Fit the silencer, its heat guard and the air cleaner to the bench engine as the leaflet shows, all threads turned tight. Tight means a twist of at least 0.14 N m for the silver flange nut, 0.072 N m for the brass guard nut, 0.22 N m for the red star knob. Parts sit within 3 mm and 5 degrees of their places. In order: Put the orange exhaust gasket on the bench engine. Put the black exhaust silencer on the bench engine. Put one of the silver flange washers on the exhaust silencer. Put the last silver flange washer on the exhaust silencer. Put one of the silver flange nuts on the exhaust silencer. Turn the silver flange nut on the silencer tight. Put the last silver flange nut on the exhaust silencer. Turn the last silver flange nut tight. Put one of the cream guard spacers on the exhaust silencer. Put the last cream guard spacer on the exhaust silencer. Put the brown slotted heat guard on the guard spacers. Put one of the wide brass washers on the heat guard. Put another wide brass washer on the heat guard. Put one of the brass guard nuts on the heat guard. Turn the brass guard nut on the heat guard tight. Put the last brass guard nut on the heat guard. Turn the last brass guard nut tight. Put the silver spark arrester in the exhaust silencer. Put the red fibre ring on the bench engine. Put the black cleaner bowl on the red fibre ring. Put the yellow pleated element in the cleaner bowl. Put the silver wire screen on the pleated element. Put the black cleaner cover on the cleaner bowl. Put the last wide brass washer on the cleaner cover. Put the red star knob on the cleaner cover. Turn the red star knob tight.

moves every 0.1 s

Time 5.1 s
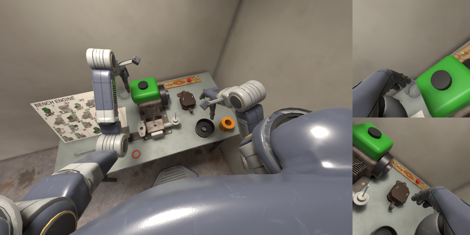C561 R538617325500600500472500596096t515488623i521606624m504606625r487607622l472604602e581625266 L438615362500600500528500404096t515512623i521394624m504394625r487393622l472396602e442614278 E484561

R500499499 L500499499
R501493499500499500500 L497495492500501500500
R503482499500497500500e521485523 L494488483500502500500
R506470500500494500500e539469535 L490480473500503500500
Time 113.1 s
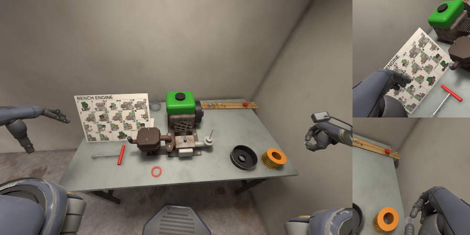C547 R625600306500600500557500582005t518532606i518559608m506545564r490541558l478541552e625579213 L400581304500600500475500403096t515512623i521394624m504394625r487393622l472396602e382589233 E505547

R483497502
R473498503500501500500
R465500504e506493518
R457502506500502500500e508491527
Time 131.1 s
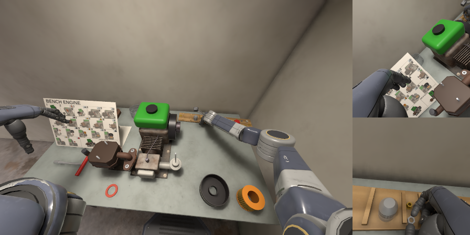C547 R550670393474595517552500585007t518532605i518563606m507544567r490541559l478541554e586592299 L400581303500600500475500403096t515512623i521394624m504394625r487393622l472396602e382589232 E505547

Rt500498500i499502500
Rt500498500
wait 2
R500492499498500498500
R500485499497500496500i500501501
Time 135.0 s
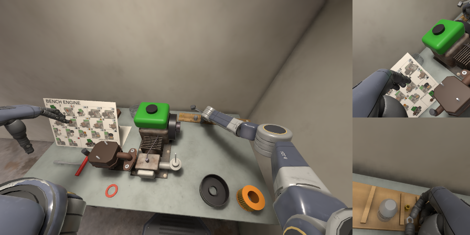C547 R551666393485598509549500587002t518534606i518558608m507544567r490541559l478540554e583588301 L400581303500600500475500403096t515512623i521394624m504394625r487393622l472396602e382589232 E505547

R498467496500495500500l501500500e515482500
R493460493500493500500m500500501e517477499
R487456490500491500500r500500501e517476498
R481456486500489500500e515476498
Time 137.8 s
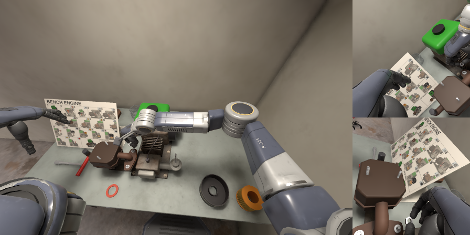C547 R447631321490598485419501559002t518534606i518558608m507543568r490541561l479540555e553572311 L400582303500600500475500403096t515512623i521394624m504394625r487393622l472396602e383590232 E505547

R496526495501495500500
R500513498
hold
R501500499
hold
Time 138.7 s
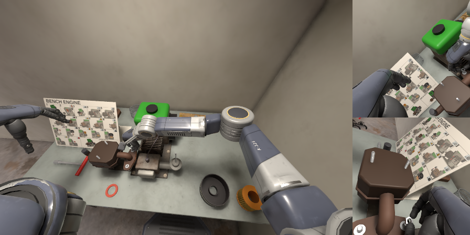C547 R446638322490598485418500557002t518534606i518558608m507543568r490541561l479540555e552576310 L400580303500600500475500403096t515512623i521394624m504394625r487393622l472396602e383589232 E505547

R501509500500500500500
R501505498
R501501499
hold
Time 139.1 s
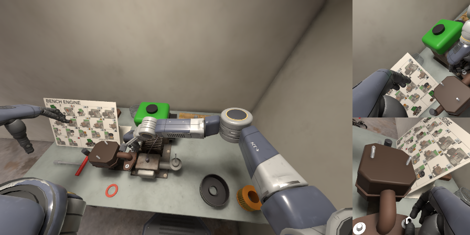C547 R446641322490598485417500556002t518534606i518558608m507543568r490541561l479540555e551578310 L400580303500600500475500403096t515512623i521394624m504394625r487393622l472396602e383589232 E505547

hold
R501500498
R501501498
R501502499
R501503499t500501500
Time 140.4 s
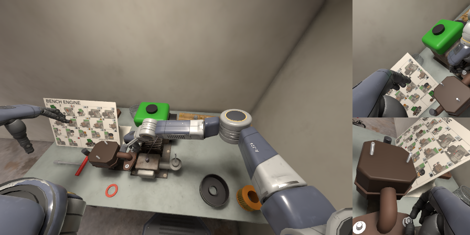C547 R446643322489598485419500559002t518534606i519557607m507544568r490541560l478540555e551579310 L400580303500600500475500403096t515512623i521394624m504394625r487393622l472396602e382589232 E505547

R501501498500516500500
R501501498500519500500i500497499
R501501498500520500500e491502499
R501501498500520500500
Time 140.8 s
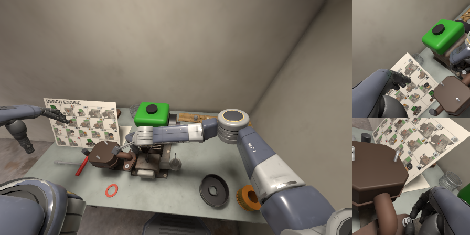C547 R447643322486598488436500577002t518534606i519557607m507544567r490541560l478540554e549579310 L400581303500600500475500403096t515512623i521394624m504394625r487393622l472396602e382589232 E505547

R501501498500519500500t501502499i500498499
R500501498500512500500t500501500i500499500
Rt500499500i500501500
Rt500497500i500502500
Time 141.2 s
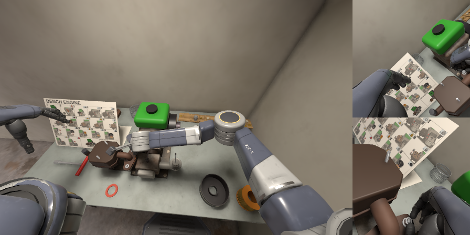C547 R447643322484598490451500587003t517533606i519557607m507544567r490541560l478540554e546580309 L400581303500600500475500403096t515512623i521394624m504394625r487393622l472396602e382589232 E505547

Rt501496501i500504500
Rt501497500
Rt500498500
Rt500501499i500502500m500499503r500500502l500500502
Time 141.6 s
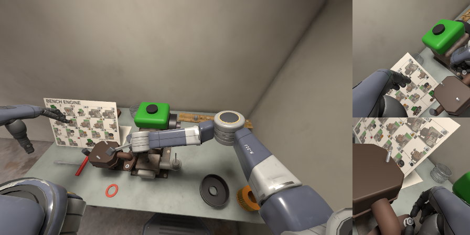C547 R447644322484598490451501587008t518530606i519561607m507544567r490541560l478540554e546580309 L400581303500600500475500403096t515512623i521394624m504394625r487393622l472396602e383589232 E505547

Ri499502500m500499505r500500503l501499503
Rt500501500m499500505r499500503l501498503
Rm499500504l501499503
Rr500500502l500500502
Rm500500502r500500502
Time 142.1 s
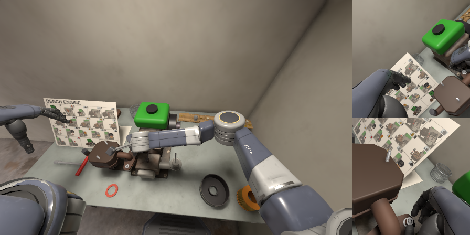C547 R447644322484598490451501587008t518531606i518563607m506543573r490541563l479539558e546580309 L400581303500600500475500403096t515512623i521394624m504394625r487393622l472396602e383589232 E505547

R501500499500498500500l500500501
R500501498498485503500r500499501l500500501e511498502
R500502498496473505500r500499501
R500500500497470504500e512492503
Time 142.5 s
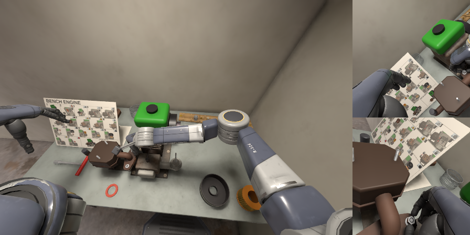C547 R447644321484597484434501575008t518531606i518563607m506543574r490541565l478539559e551580309 L400580303500600500475500403096t515512623i521394624m504394625r487393622l472396602e383589232 E505547

R500499500499471502500
R499498501500472501500r500500501
R499498500500471501500t500505500i501495500
R499499499500469501500
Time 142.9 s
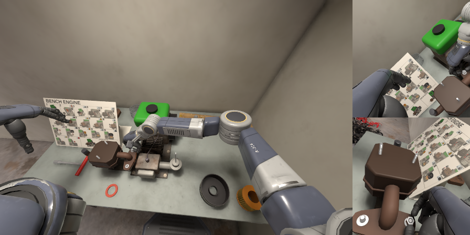C547 R446644322491597477408501540007t518531606i518562608m506544574r490540566l478539559e551581309 L400580303500600500475500403096t515512623i521394624m504394625r487393622l472396602e382589232 E505547

R500500499500468500500
R500499498500475500500t500500499i500500499r500500499
R500499498500487501500t500502498i500498498m500500498r500500497l501500498
R501500499501504500500t500505497i500496497m500500497e504496501
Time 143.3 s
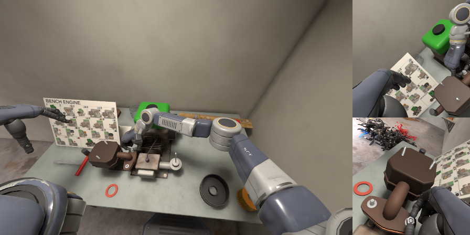C547 R446644321499597474400500506004t518533606i519559607m506544574r490540565l479539559e544586307 L400580303500600500475500403096t515512623i521394624m504394625r487393622l472396602e383589232 E505547

R502500499501521500500t500503498i500499499m500500497r500500497l501500497e518490505
R502499499501530500500t500503499i500498500m500500497r500500497
R503499499500531500500m500500497r500500497l500500497
R502499498500530500500t500503499m500500497r500500497e508490503
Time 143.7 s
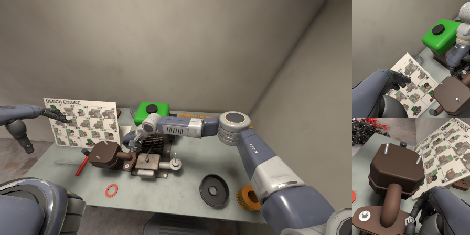C547 R446644322490597477410500543002t517534606i518559607m506544569r490540562l479539556e551580309 L400581303500600500475500403096t515512623i521394624m504394625r487393622l472396602e382589232 E505547

R502500497500530500500t501504499i501496498m500500497r500500497l500501498e505508498
R502500497499531500500t501505498i501495497m500500497l501501498e500522494
R502500498499534500500t501505498i501494497m500500497r500501498l501501498
R501499498500534501500t501503499i501496498m500500499l500500499
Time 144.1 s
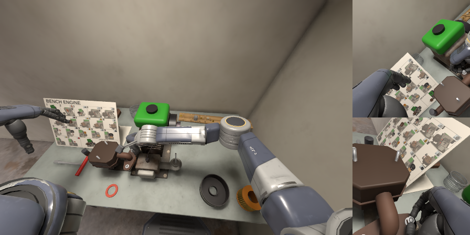C547 R446644321480597484439501579002t517535606i518559607m506544566r490540559l479540553e552586308 L400581303500600500475500403096t515512623i521394624m504394625r487393622l472396602e382589232 E505547

R501499498501526501500t500501500i500499500m500500501r500500501l500500501
R500499499500510500500t500499500i500501500m500500502
R500500499500487499500t500497500i500503500e504492503
R500501500500469499500i500503500
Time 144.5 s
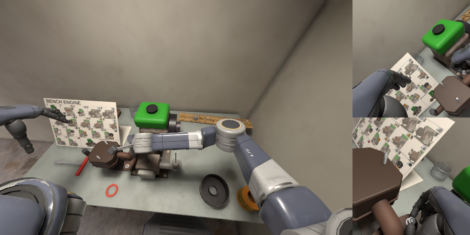C547 R446644321477597488455500589003t517534606i518560607m506544567r490540560l479540554e550587307 L400581303500600500475500403096t515512623i521394624m504394625r487393622l472396602e383589232 E505547

R501500501500465499500
R501499501500467500500m500500503r500500502l500500502e505492503
R499498501500469501500m500500505r500500503l500498503
R499498501500469501500t500504500i500496500m500500507r500500506l500499505
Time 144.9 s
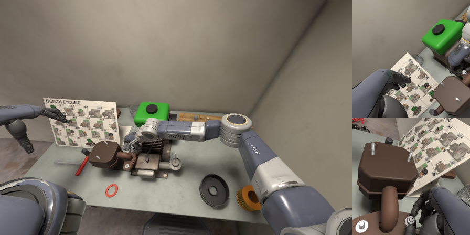C547 R446644321487597479417501556007t517531606i518562607m506544569r490540561l479540555e552584308 L400581303500600500475500403096t515512623i521394624m504394625r487393622l472396602e382589232 E505547

R499499499500468500500t501502500i500499500m500500504
R499500499500466500500t501504499i500497499m500500501r500500501l500501501
R500500498500474501500t501506497i501496497m500500497r500500497l501500497
R500499497500487501500i501495497l501501497
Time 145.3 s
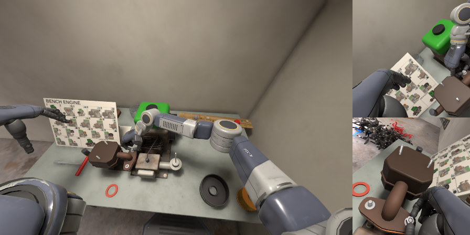C547 R446644322498597474401501512003t518533606i518560607m506544573r490540565l478539559e545588306 L400580303500600500475500403096t515512623i521394624m504394625r487393622l472396602e382589232 E505547

R501499498501504500500t501507497i501494497m500500497r500500497e503496502
R502499499501522500500i501494498m500500497r500500497l501501498
R502499499500532500500m500500497l500500498
R502499498500533500500m500500497r499500497l500500498
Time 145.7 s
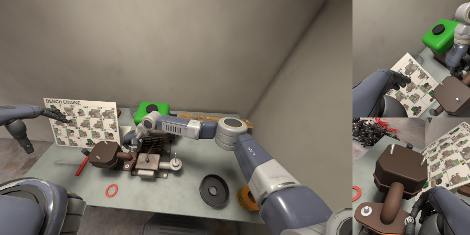C547 R446644322492597476406500534002t518534606i519559607m506544569r491540560l479540555e550586308 L400581303500600500475500403096t515512623i521394624m504394625r487393622l472396602e382589232 E505547

R502500497500531500500t501508497m500500497r499500497l500500498e509499501
R502500497500530500500m500500497l500501498e504516495
R501500497500533500500e497527490
R501500497500536500500m500501497r500501499l500501498
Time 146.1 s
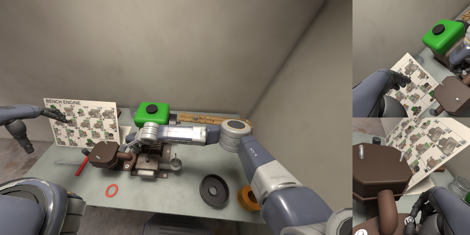C547 R446644321482597483432500573001t518535606i519559607m506544565r490540558l478541552e553590306 L400581303500600500475500403096t515512623i521394624m504394625r487393622l472396602e382589232 E505547

R501499498500532500500t500504498i500497498m500500499l500500499
R500499498500522500500t500499500i500499500m500500501r500500501l500499501
R500500499500503500500t500498500i500502500r500499501
R500501500500479499500t501497501i500503500
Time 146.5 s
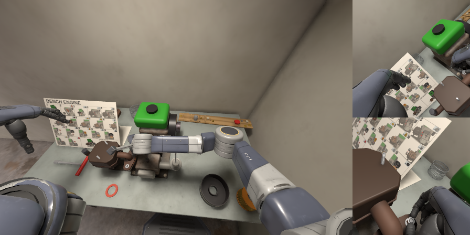C547 R446644321477597489456500590003t517534606i518559607m506544565r490540558l478540553e550594304 L400581303500600500475500403096t515512623i521394624m504394625r487393622l472396602e383589232 E505547

R501501501500465499500t501498500
R500499501500464500500e508487506
R500499500500466500500i500501500m500500503r500500502l501500502e501486506
R500499501500468500500i500500501m500500508r500500506l501499504
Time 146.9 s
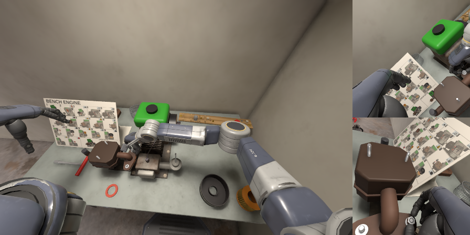C547 R446644321485597480421501561006t518532606i518562607m506544565r490540558l478540553e553589307 L400581303500600500475500403096t515512623i521394624m504394625r487393622l472396602e382589232 E505547

R499499500500467500500t500501500i500499500m500500508r500501507l501499506
R499499499500465501500t500504499i500497499m500500504r500501504l500500504
R499499498500469501500t500507497i501494497m500500498r500501499l500501499
R500499498500482501500t500508497i501493497r500500497l501500497
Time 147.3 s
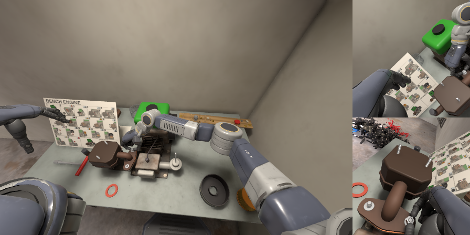C547 R446644322497597475401501515004t518533606i518560607m506544573r490540565l479539559e545591305 L400580303500600500475500403096t515512623i521394624m504394625r487393622l472396602e382589232 E505547

R501499499500499500500m500500497r500500497l501501497
R502499499500518500500t501507497m500500497r500500497l501501498e515496504
R502499499501531500500t501508497i501495498m500500497r500500497l500500498
R503500498501534500500t501508496m500500497l500500498e519499502
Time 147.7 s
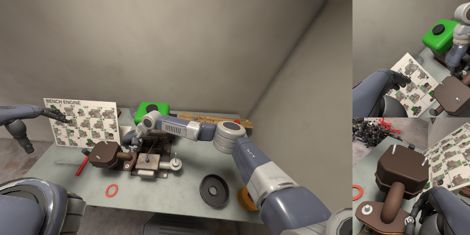C547 R446644322493597476405501531002t518534606i519559607m507544568r490540560l479540555e550589306 L400581303500600500475500403096t515512623i521394624m504394625r487393622l472396602e382589232 E505547

R502500497500534500500i501494497m500500497r500501497l500500498e511514495
R501500497499534500500m500500497l500501498e503525489
R501500497499535500500e495525488
R501499498500538500500m500501498r500501499
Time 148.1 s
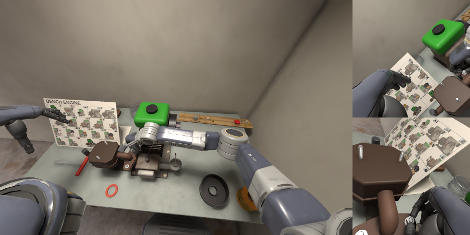C547 R446644321482597483433501574002t518535606i518559607m507544565r490541558l479541552e552597303 L400581303500600500475500403096t515512623i521394624m504394625r487393622l472396602e382589232 E505547

R501499498500532500500t500504499i500497499m500501500
R500499499500521500500t501500500i500501500m500500501r500500501l500500501
R500499499500511500500t500498500i500502500r500499501
Rt501498500i500503500
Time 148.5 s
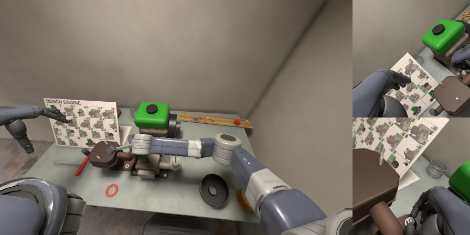C547 R446644322476597490461500592003t517534607i518559607m507544565r490542558l478541552e548601301 L400581303500600500475500403096t515512623i521394624m504394625r487393622l472396602e382589232 E505547

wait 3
Rt500499499
R501500499
hold
R501500499
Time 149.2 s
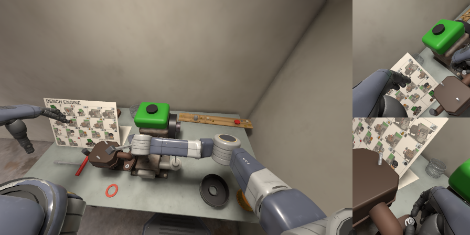C547 R446644321477597490462500592007t518531606i518562607m507544565r490541558l478541553e548601301 L400581303500600500475500403096t515512623i521394624m504394625r487393622l472396602e383589232 E505547

Rm500499504r500500502l500500502
Rt500500501m500500506
Ri500501501m500500506r499501504l501498503
R501500499500496500500m500500505r499500504l501498503
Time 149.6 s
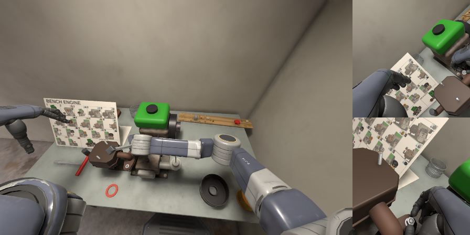C547 R446644321477597490461500592007t518531606i518562608m507543571r490541561l479540556e548601301 L400581303500600500475500403096t515512623i521394624m504394625r487393622l472396602e383589232 E505547

R501500499500481500500l500499504
R500500500500465500500m500500502r500500502l500500503e515488508
R500499501500461500500r500500502
R500498501500463500500
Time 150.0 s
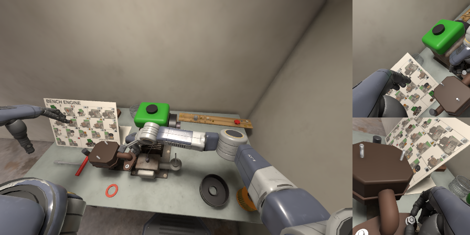C547 R446645321485597480423501563007t518531607i518563608m507543574r490541565l478539559e552597303 L400581303500600500475500403096t515512623i521394624m504394625r487393622l472396602e382589232 E505547

R499498500500464501500t500501500i500499500m500500501r500499502e495488506
R499498500501464501500i500499499
R499499500501463501500t500504498i500496498m500500499r500500499l501500499
R499499499500469501500t500503500i500498500m500501500r501500500l501500500
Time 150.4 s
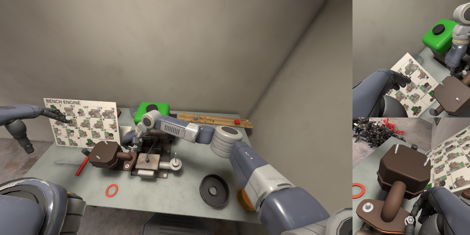C547 R446644322496597475402501520005t518532606i518561607m507543574r490540566l479539559e547594304 L400581303500600500475500403096t515512623i521394624m504394625r487393622l472396602e383589232 E505547

R500499498500483501500t500502499i500498499m500500499r500500499
R501499498500502500500t501504498i501496498m500500497r500500497l500500498
R502499499500522500500t501505497i501495497e518500503
R503500498500533500500t500504498i500497499m500500497r500500497l501500497e524504501
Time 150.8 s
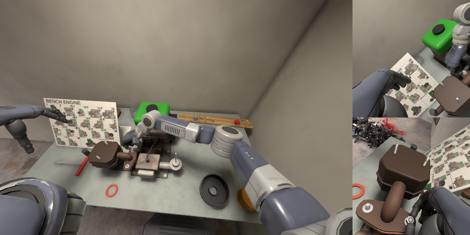C547 R446644322495597475402501521003t518534606i519559606m507543571r490540563l479539557e548593304 L400581303500600500475500403096t515512623i521394624m504394625r487393622l472396602e383589232 E505547

R503500497500536500500t500505498i500496499m500500497r500500497l501501498e517517493
R502499496500537500500t501506498m500500497l501501498e507529485
R501499497500538500500i501494498m500500497r500500497l500500498e498528484
R501499498501539500500i501493497m500500497l500500498
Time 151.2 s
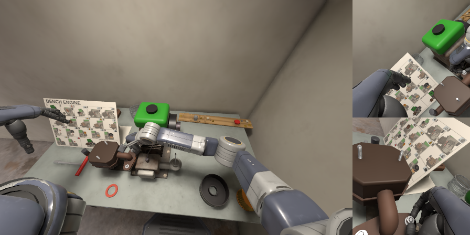C547 R446644321483597481428501570002t517535606i518559607m507543568r490540560l479540555e552603299 L400581303500600500475500403096t515512623i521394624m504394625r487393622l472396602e382589232 E505547

R501499498501536500500t501504498i501496498m500500499
R500499498500525500500t500501499i500499499m500500501r500500501l500500501
R500499498500509500500t500499500i500502500m500500502
R499499499501484500500t500498500i499503500
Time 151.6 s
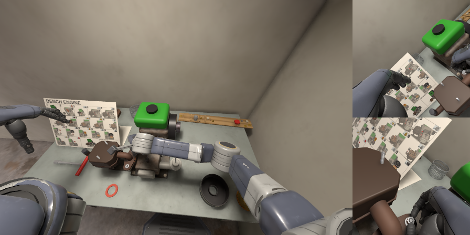C547 R446644321477597488454500589003t516534606i518560607m507543568r490540560l479540555e548607297 L400581303500600500475500403096t515512623i521394624m504394625r487393622l472396602e383589232 E505547

R499500500500464499500i500502500e513488510
R500500501500460499500
R500499502500461500500i500501500m500500501r500500501l501500501
R500499501500462500500t501504500i500497500m500500506r500500506l500499505e494484508
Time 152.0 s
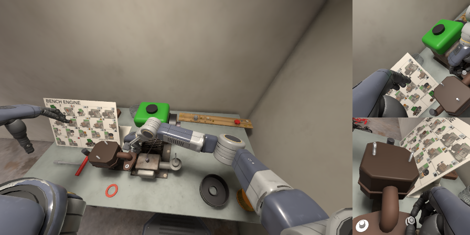C547 R446644321487597478416501554006t516532606i518562607m507543568r490540561l479540555e551601301 L400580303500600500475500403096t515512623i521394624m504394625r487393622l472396602e382589232 E505547

R499499500500462501500t501502500i500498500r500500505l500499504
R499499499500463501500t502504498i501496498m500500502r500501502l500500501
R499499498500474501500t501507497i501495497m500500497r500500497l501500497
R500498498500491501500i501495497
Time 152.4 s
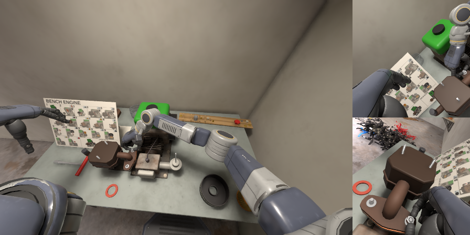C547 R446645321499597474400500506002t517534606i519559606m507543571r490540563l479539557e543597302 L400581303500600500475500403096t515512623i521394624m504394625r487393622l472396602e383589232 E505547

R501499498501513500500i501496499m500500497r500500497l501501497e512501502
R503499498501531499500m500500497r500500497l501501498e524511498
R503499497500539500500t501504498i500498500m500500497l500501498e519525488
R502499497500541501500t502504498i500496498m500500497r500500497l500500498
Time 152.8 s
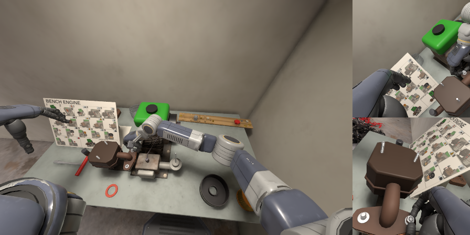C547 R446645321488597477413501550001t516535606i519559607m507543567r491540560l479540554e550602300 L400580303500600500475500403096t515512623i521394624m504394625r487393622l472396602e382589232 E505547

R501498497500541501500t502505498i500495498m500500497l500500498
R501498497501541500500t502506497i501495497m500500497r499501497l500501498
R500498497501537500500t502504498i501497498r500500499
R500498498501527501500t500501499i500499499m500500501r500500501l500500501
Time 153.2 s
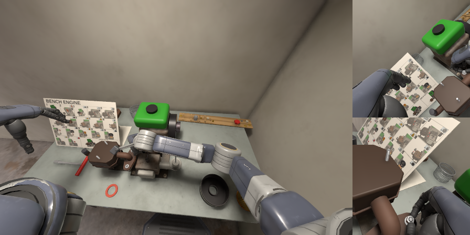C547 R447645321479597486449501586000t517535606i518558607m507543564r490541557l479541552e549608296 L400581303500600500475500403096t515512623i521394624m504394625r487393622l472396602e382589232 E505547

Rt500499500i500501500m500500502
R499498500500486500500t500498500i499503500
R498499500500464499500t501498501
R499499500500458500500t501498500
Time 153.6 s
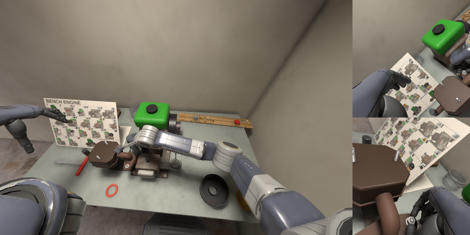C547 R446645321483597482430501571005t516533606i518561607m507543566r491540559l479540553e550607297 L400581303500600500475500403096t515512623i521394624m504394625r487393622l472396602e382589232 E505547

R500499501500459501500
R499499501501460501500t501500500i500497501m499500508r500500507l500499506
R499499500501460500500t501503499i500499500
R499499498500463500500t501506498i501496498m500500504r499501503l500500503
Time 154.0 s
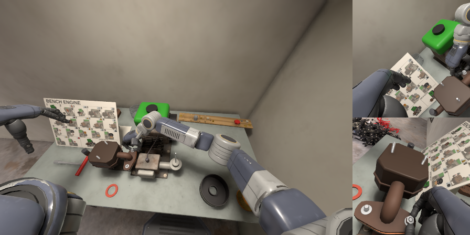C547 R446645322496597475402501519004t517533606i518560608m506543573r491540565l479539558e546601300 L400581303500600500475500403096t515512623i521394624m504394625r487393622l472396602e382589232 E505547

R499498498500477501500t501509497i501495497m500500497r500500497l501501498
R500498498500495501500t501508497i501495497m500500497r500500497
R502499498500518500500i501495498m500500497r500500497l501501498
R502500497500535500500t501508496m500500497r500500497l500500498e521525488
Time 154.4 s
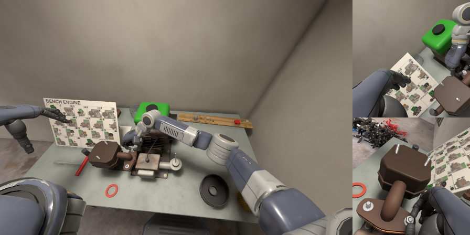C547 R446644322496597475402501518001t517534606i519559606m506543570r490540562l479540556e545600300 L400581303500600500475500403096t515512623i521394624m504394625r487393622l472396602e383589232 E505547

R502499497500542500500l500500498e516530482
R502499497501543500500m500500497r500500497l500500498
R501498497501542500500m500500497r500501497l500501498
R500498497501541501500m500500497l500501498
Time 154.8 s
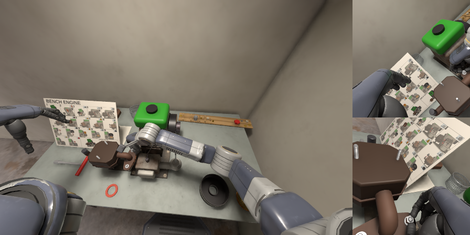C547 R447645322481597483437501577001t516535606i519558607m506543565r490541558l479541553e549611294 L400581303500600500475500403096t515512623i521394624m504394625r487393622l472396602e382589232 E505547

R500498497501534501500t501504498i500498499m500500499r500500499l500500499
R500498498501522501500t500501500i500501500m500500502r500499502l500499501
R499498499501501501500t500499500i500502500
R498499500500476500500t501498500i500503500
